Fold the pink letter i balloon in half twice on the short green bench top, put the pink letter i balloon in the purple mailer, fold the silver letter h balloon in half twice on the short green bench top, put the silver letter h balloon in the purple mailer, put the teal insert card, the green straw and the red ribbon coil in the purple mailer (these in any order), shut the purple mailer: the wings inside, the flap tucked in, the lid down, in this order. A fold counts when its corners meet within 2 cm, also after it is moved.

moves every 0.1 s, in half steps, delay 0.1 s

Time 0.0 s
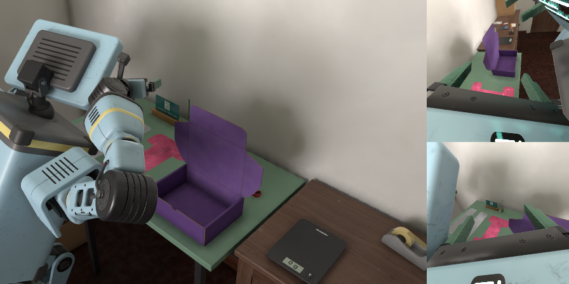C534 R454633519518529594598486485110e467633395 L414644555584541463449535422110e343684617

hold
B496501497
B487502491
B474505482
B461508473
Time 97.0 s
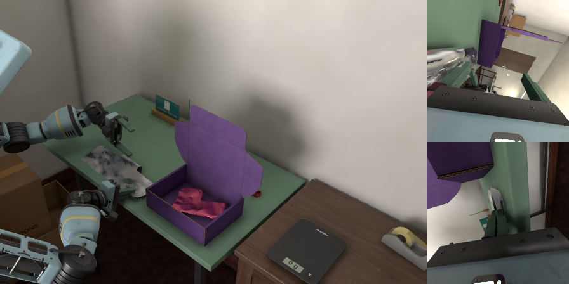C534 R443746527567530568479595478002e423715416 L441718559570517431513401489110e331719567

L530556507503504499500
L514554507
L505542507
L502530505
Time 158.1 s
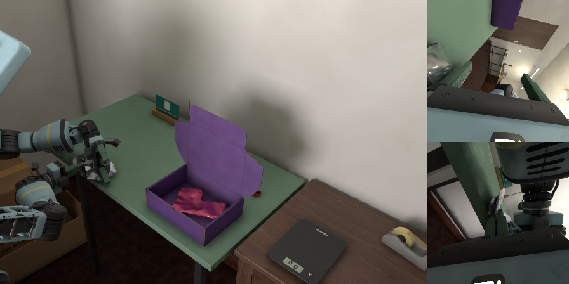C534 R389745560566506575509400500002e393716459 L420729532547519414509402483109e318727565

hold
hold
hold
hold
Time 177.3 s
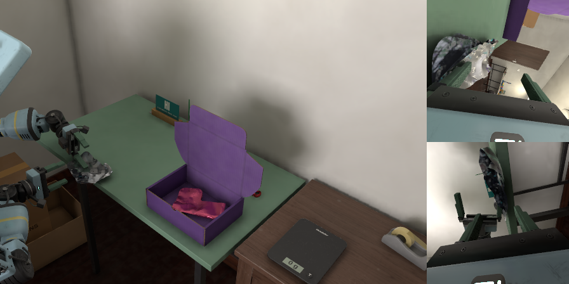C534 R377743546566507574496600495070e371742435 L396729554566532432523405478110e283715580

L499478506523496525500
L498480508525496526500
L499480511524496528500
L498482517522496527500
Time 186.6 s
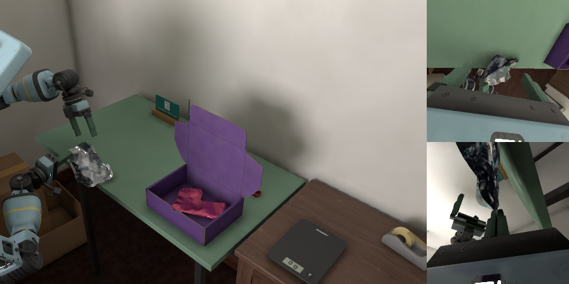C534 R380731560553496585471593522002e376739440 L392717573534588468566453442110e299693592

R508480493510500512500 L484502523477512475500
R514466490518498518500 L482500522474512475500
R519458485521498525500 L482500522474512475500
R524454481524500528500 L482500522476512476500
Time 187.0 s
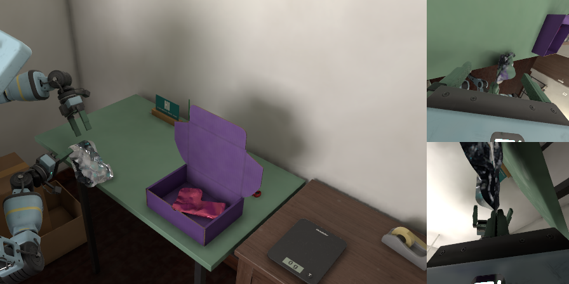C534 R383725557552494585458585532002e378739438 L388718578545573449550432447110e289695591

R528454476525500529500 L483500520478510477500
R529456475525500529500 L486500518482508482500
R530458473524500528500 L490500511487506486500
R533462472525500526500 L495500504
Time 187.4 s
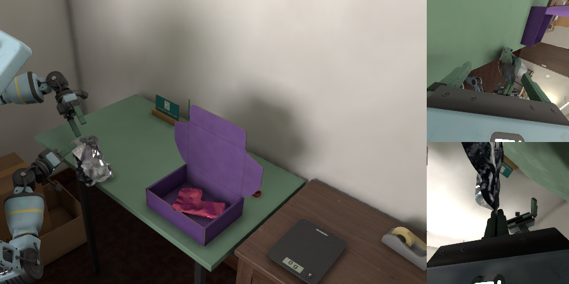C534 R390715552555490583442566547002e378741434 L385718582551558437536418455110e285697589

R533468472525500526500e506506480
R528476476518500521500 L500500500
R520482483513500514500
R509490491507500508500
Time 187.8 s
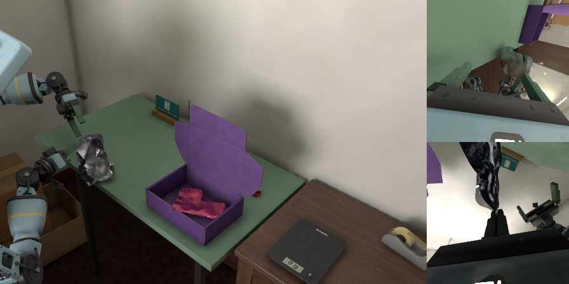C534 R396709547556486581432549555002e379742431 L385718582551557436536418455110e285698589

hold
hold
hold
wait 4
L499482502504500502500
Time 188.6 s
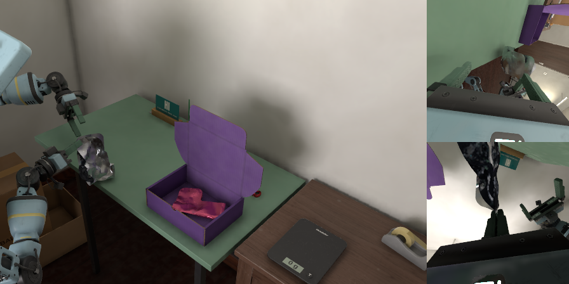C534 R396709546557486581432547556002e379742431 L385718582551557436536418455110e285698589

L499464502506500505500
R500500500 L500442500511498510500
L503428495515496515500
L517430480519494516500
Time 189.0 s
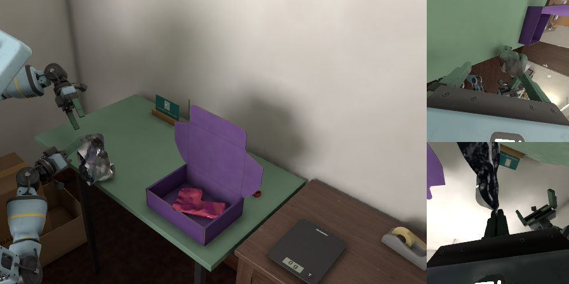C534 R396709546557486581432548556002e379742431 L385706582548566442542425450110e287692592

L535444459520494517500
L548466442519496516500
L555484434517496515500
L556494432517496515500
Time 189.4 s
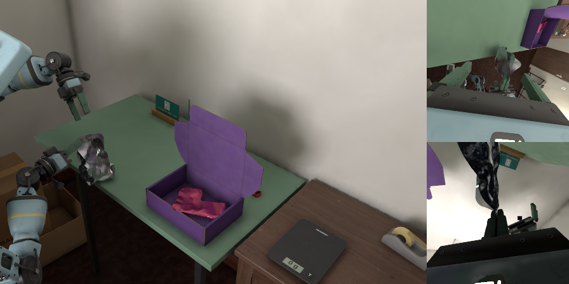C534 R396709546557486581432547556002e378742431 L394698570541579454553439441110e302689593

L551496436516496513500
L539496451511496510500
L527496466508498506500
L513498484
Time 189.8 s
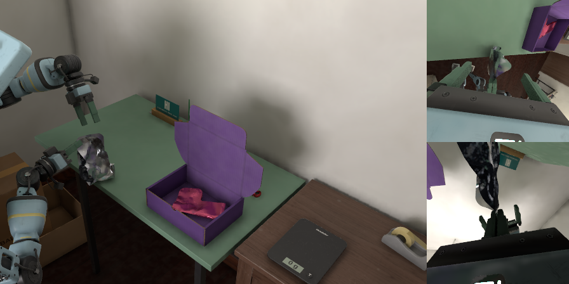C534 R396709546557486581432547556002e378742431 L403696559535587464559450437110e317687590

hold
L500500500
hold
L501500498499500502500
L508502497495502506500
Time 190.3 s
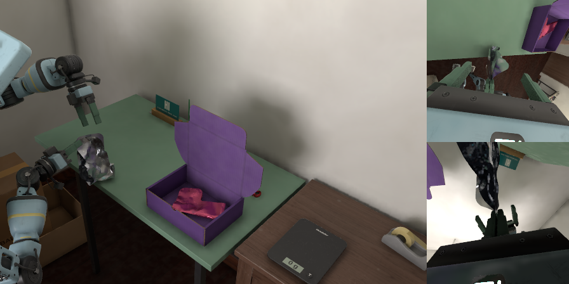C534 R396709546557486581432547556002e379742431 L404696559535587464559450437110e318687590

L517504493490504511500
L528504490485506517500
L537504485482508522500
L539506482480508526500
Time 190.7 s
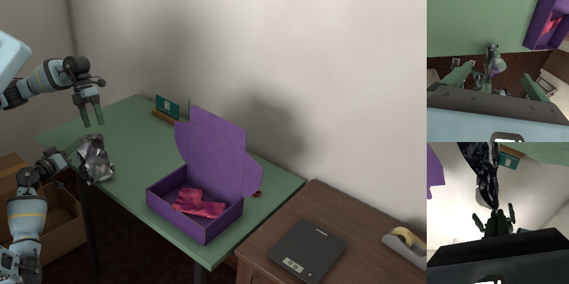C534 R396709546557486581432548556002e379742431 L408697557524586455562451439110e328686586

L535512480481508524500e561482473
L526518480489504512500e535486484
L517524480496500503500e513500493
L515518481
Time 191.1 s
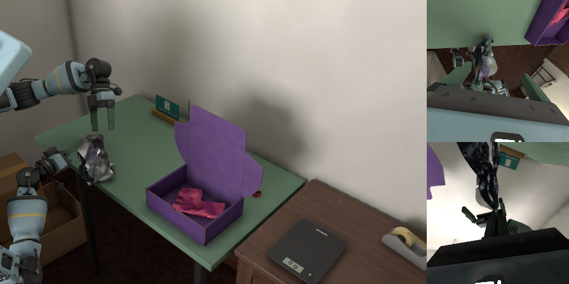C534 R396709546557486581432547556002e379742431 L415700552511583445566453442110e337684582

L516510481500500500500
L517506480
L515510481
L510518485
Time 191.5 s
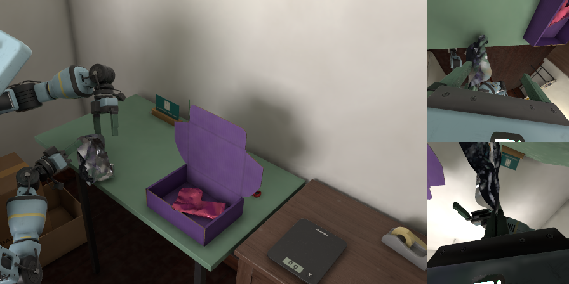C534 R396709546557486581432547556002e379742431 L419703548511583445566453442110e340685580

L507528486
L506532485
L506530485
L504522488
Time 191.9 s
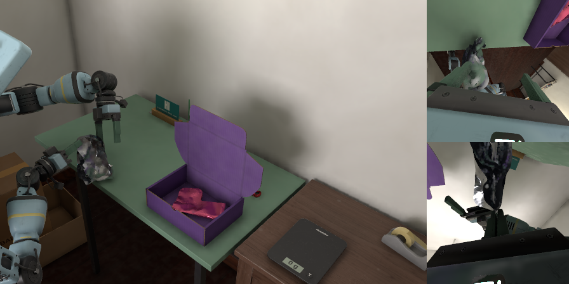C534 R396709546557486581432547556002e379742431 L420709545511583445566453442110e340688579

L504516493
L502508496
hold
hold
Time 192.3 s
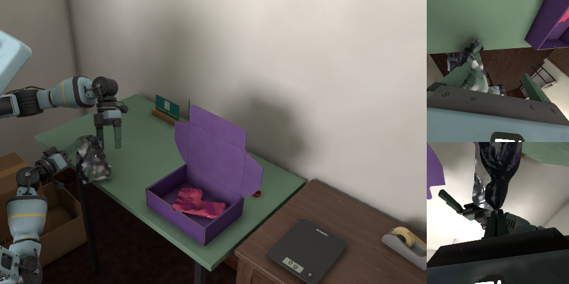C534 R396709546557486581432547556002e379742431 L421711543511583445566453442110e341689579

hold
hold
R491510513492496489500 L491500518492496489500
R482520527482494479500 L482500534483492480500
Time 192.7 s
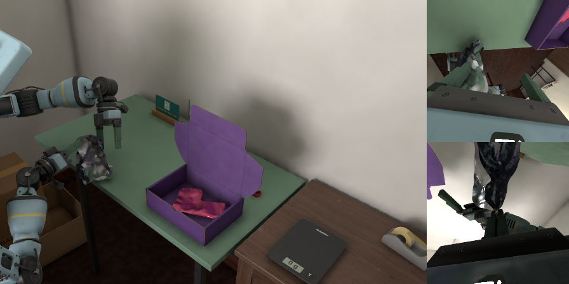C534 R396709547556486581432549555002e379742431 L421711543512582444566452442110e338690580

R476526533479492475500 L477502540479492475500
R477526531479492475500 L479504536480492474500
R480530526480492474500 L478508534482492475500
R482534522482492475500 L479510532482492475500
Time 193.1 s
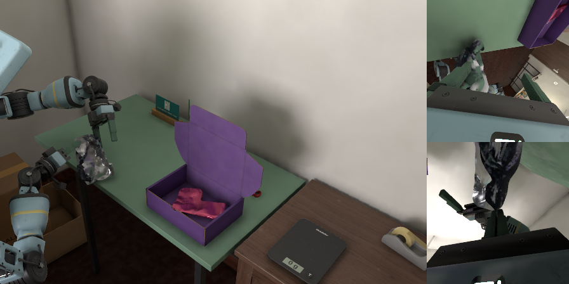C534 R390716554548490587442571540002e383739434 L415712553532567433557430457110e323697585

R483538520482492475500e526488507 L479514532480492474500
R483538520482490475500 L478516529482492475500
R486542518482492475500 L479520527483490473500
R488544514483492473500 L479522527483490473500
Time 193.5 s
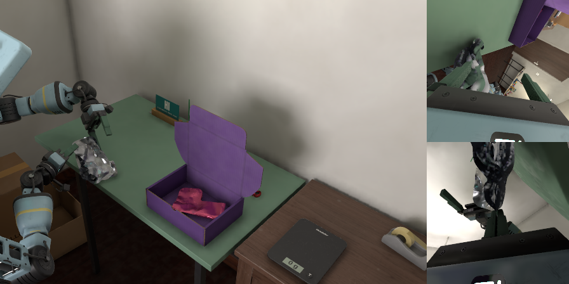C534 R387724558541494591455585526002e387737436 L411716559548549427543415471110e309705585

R489548512483492473500 L478526525484492474500
R491548509483492473500 L479528523484492474500
R495550506483492473500 L483530520484492474500
R495548506486492475500 L485530517486492475500
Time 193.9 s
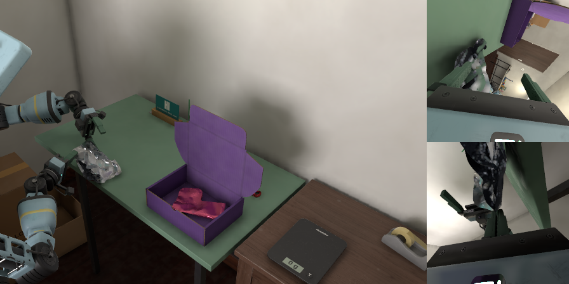C534 R385735560534498594473595512002e390735436 L406722564561529426526405485110e299714582

R497532505491494482500 L488526510491496482500
R496514503 L492518503498498490500
R497508501497500496500e505494503 L494520499503500490500
R497510501496500495500 L492526498506502489500
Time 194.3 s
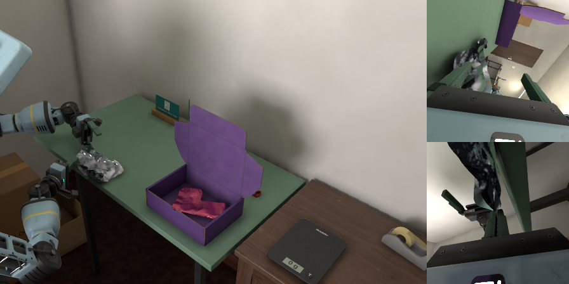C534 R384739561531499595480598507002e391735436 L404726566565520427517402488110e296718578

R499510502497500494500 L494526499504502493500
R497510501498500495500 L498520499
R497508501497500496500 L499512497
L500508500
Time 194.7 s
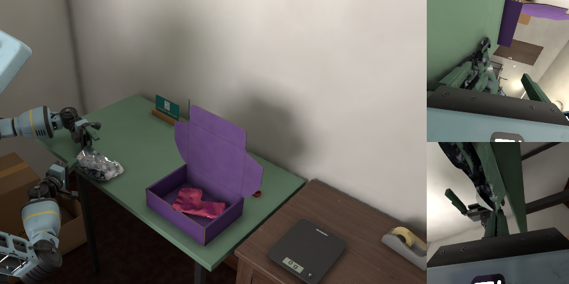C534 R384742561532501595485599504002e391734437 L403731565565518426512402486110e295720577

R500502500
hold
hold
hold
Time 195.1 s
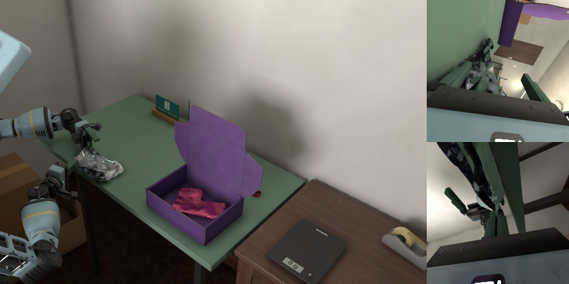C534 R383742561532501595485599504002e391734437 L403731565565518426512402486109e295720577

R502494501501500498512 L500504500
R502488501501500498526 L500506500
R503484499500500500500
R503484499
R500490500
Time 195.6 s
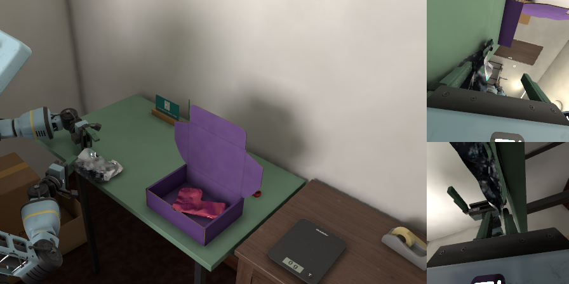C534 R384739561531500595485599504028e392734437 L403731565565518426512402487109e295720577

R496498503
R492500503
R491500504
R491500504
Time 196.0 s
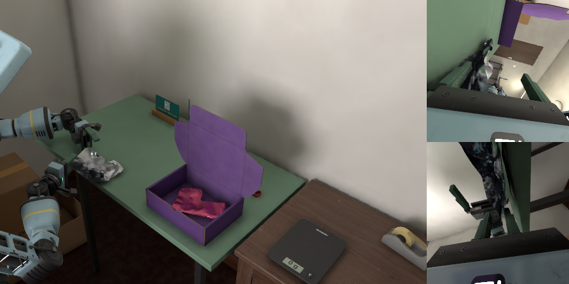C534 R382738562532500595485599504028e391734437 L403731565565518426512402487109e295720577

hold
R497502501
hold
hold
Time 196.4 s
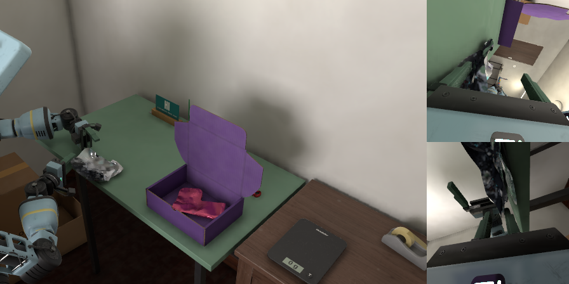C534 R381738562532501595485599504028e391734438 L403731565565518426512402487109e295720577

hold
R506502497498506499500
R512504495498514499500
R516506490498520499500
R520506488496526498500
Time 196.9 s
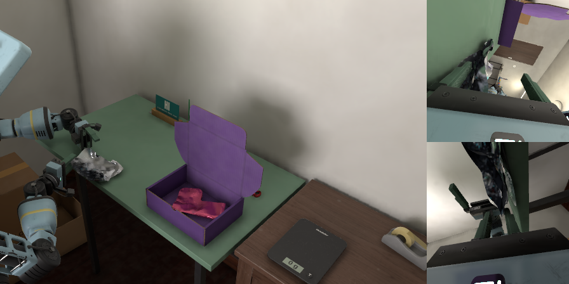C534 R384739561540502592486599504028e388735438 L403731565565518426512402487109e295720577

R517504489496524498500
R513504493496518498500
R506504497
R503502499
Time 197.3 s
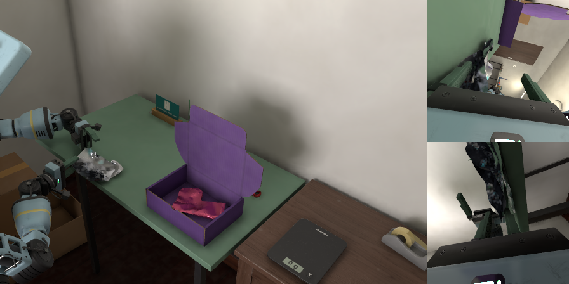C534 R386740559552503586488599503028e384736439 L403731565565518426512402487109e295720577

hold
R500500500500500500497
hold
hold
hold
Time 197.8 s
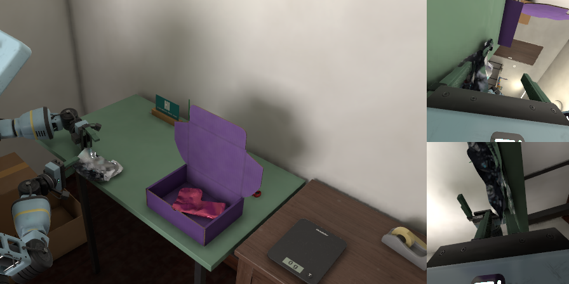C534 R386740558552503585488599503026e384736439 L403731565565518426512402487109e295720577

hold
R502500501500500500497
Re505496503
R502500501500500500497
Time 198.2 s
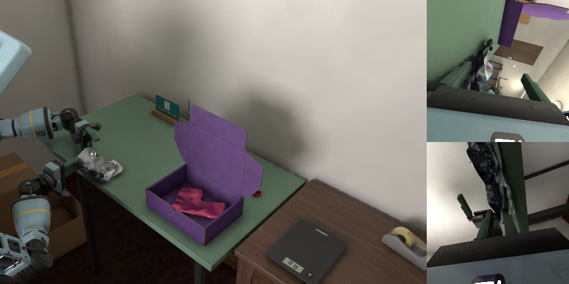C534 R386740559552503585488599503022e384736439 L403731565565518426512402487109e295720577

R500502500
R500502500500500500497
hold
R500500500500500500497
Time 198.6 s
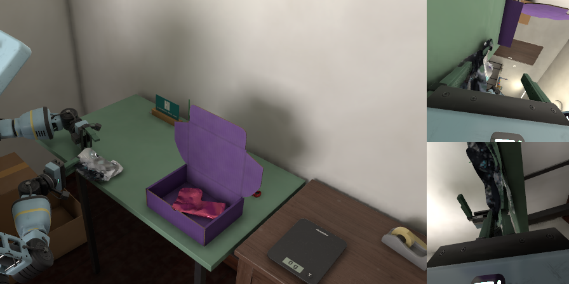C534 R386740559552503585488599503013e384736439 L403731565565518426512402487109e295720577

hold
R500500500500500500497
hold
R502500501500500500497
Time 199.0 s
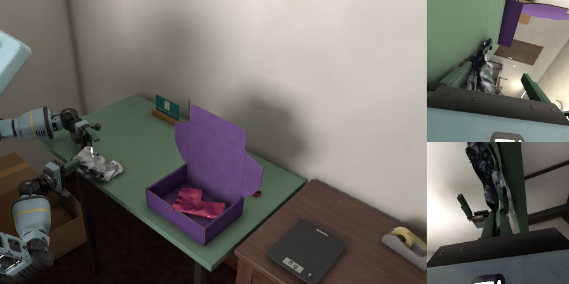C534 R386740558552503585488599504010e384736439 L403731565565518426512402487109e295720577

hold
R500500500500500500497
hold
R499502502
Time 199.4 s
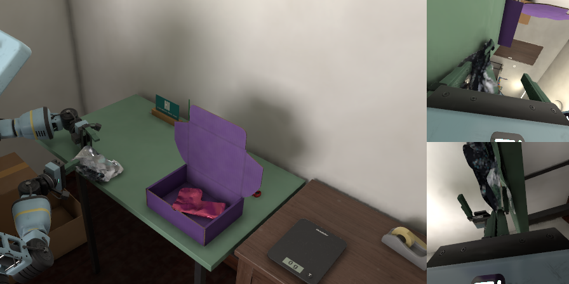C534 R386740558552503585488599504002e384736439 L403731565565518426512402487109e295720577

hold
hold
R500500500500500500507
hold
